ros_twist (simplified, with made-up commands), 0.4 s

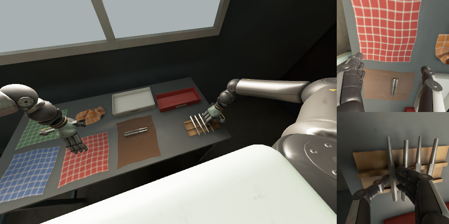R 441 -428 854, 0 20 -98, -1 98 20, 19, tips 0 -19 145, 23 18 147, 0 18 147, -23 17 146. L 498 339 987, 1 0 -100, 100 0 1, 126, tips 0 76 145, 23 -74 147, 0 -74 147, -23 -74 147. Base. Head -18 54. Camera 125 -23 1548, 56 -18 -81, -31 -95 0

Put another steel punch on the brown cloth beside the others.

right_twist: {linear: {x: 0.001, y: 0.007, z: -0.012}, angular: {x: 0.00, y: 0.00, z: 0.00}}
right_gripper: {position: 0.019}
right_thumb: {thumb_x: 0.000, thumb_y: 0.000, thumb_z: 0.000}
right_index: {index_x: 0.000, index_y: 0.000, index_z: 0.000}
right_middle: {middle_x: 0.000, middle_y: 0.000, middle_z: 0.000}
right_ring: {ring_x: 0.000, ring_y: 0.000, ring_z: 0.000}
left_twist: {linear: {x: 0.000, y: 0.000, z: 0.000}, angular: {x: 0.00, y: 0.00, z: 0.00}}
left_gripper: {position: 0.126}
left_thumb: {thumb_x: 0.000, thumb_y: 0.000, thumb_z: 0.000}
left_index: {index_x: 0.000, index_y: 0.000, index_z: 0.000}
left_middle: {middle_x: 0.000, middle_y: 0.000, middle_z: 0.000}
left_ring: {ring_x: 0.000, ring_y: 0.000, ring_z: 0.000}
cmd_vel: {linear: {x: 0.000, y: 0.000}, angular: {z: 0.000}}
head: {pan: 0.00, tilt: 0.00}
